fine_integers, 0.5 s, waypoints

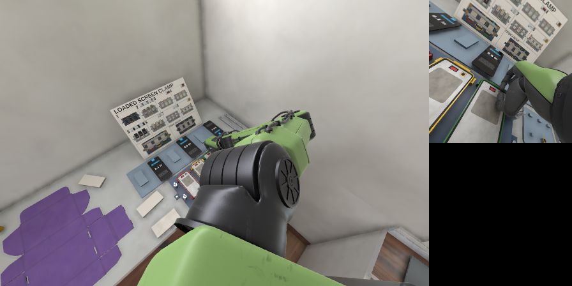R 283 -535 25, 6 -3 -100, 90 -43 7, 2, tips 17 35 106, 19 58 109, 7 45 65, -10 42 57. Base. Head -68 53. Camera 78 -70 771, 23 -56 -79, -93 -37 0
28331,-53518,2492,26062,16474,563,190,1698,3459,10578,1899,5820,10899,666,4477,6456,-978,4213,5719,0,0,0,-11908,9181

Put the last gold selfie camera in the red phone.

28331,-53554,7238,26046,16460,579,256,1701,3458,10578,1798,6026,10850,666,4408,7205,-973,4046,6449,1,-1,3,-11882,9181
